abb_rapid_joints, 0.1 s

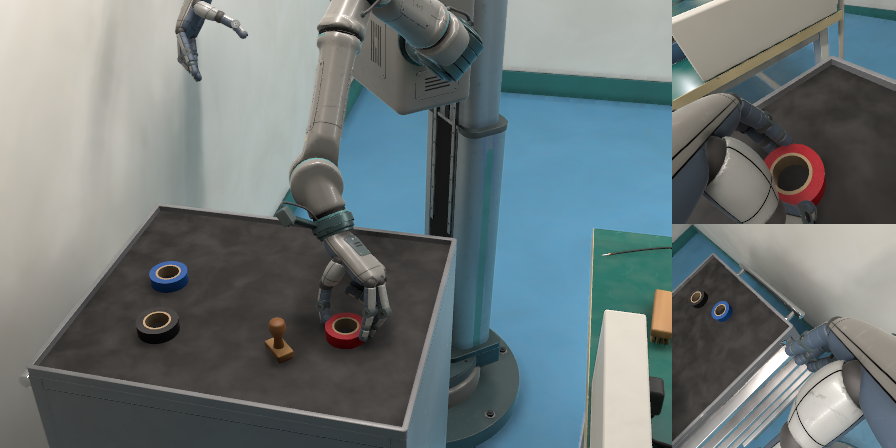R joints 142 45 59 113 119 55 -112, 457 25 246, -33 76 -57, 85 -2 -52, 93, tips 15 -10 122, 21 103 119, 4 105 123, -13 105 119, -28 101 98. L joints 136 11 -33 97 -41 -36 154, 471 593 22, 34 22 -92, 55 -83 1, 55, tips 16 -11 122, 23 -81 123, 6 -81 123, -8 -30 73, -17 -30 65. Torso joints 678. Camera 903 1528 873, -34 -76 -55, -90 43 -3
T_ROB_R: MoveAbsJ [141.7,45.4,59.3,113.0,119.2,54.9,-111.9], vmax, fine, tool0;
T_ROB_R: g_MoveTo 93.1;
T_ROB_R: Set_thumb [14.8,-9.7,122.0];
T_ROB_R: Set_index [21.3,103.4,119.1];
T_ROB_R: Set_middle [3.9,105.1,122.9];
T_ROB_R: Set_ring [-12.6,105.4,119.5];
T_ROB_R: Set_little [-28.4,101.5,98.4];
T_ROB_L: MoveAbsJ [135.9,11.0,-32.7,97.2,-41.1,-36.0,154.2], vmax, fine, tool0;
T_ROB_L: g_MoveTo 54.7;
T_ROB_L: Set_thumb [15.5,-11.2,122.3];
T_ROB_L: Set_index [23.5,-80.9,123.1];
T_ROB_L: Set_middle [6.0,-80.8,122.7];
T_ROB_L: Set_ring [-8.2,-30.1,73.3];
T_ROB_L: Set_little [-16.7,-30.4,64.6];
Set_torso [678.1];

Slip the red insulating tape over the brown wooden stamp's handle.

T_ROB_L: g_MoveTo 39.7;
T_ROB_L: Set_thumb [16.0,-30.5,119.2];
T_ROB_L: Set_index [22.4,-69.0,122.1];
T_ROB_L: Set_middle [5.9,-69.8,120.7];
T_ROB_L: Set_ring [-8.2,-29.1,69.3];
T_ROB_L: Set_little [-15.7,-29.9,60.6];
